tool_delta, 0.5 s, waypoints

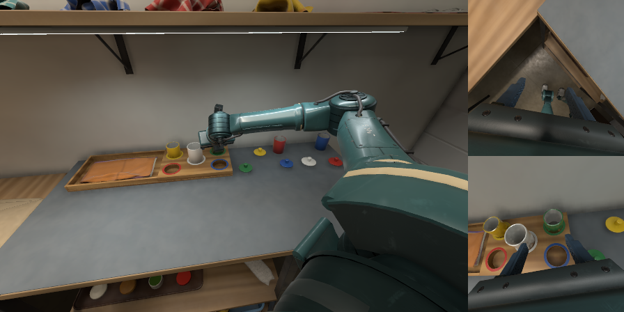R -74 366 577, -18 71 68, 96 -1 27, 74. L -437 344 41, -9 99 10, 74 0 67, 80. Base. Head -42 36. Camera 483, 0 59 81, 100 0 0

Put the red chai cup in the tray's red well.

R489696500488499512500 L500500500 B500500500
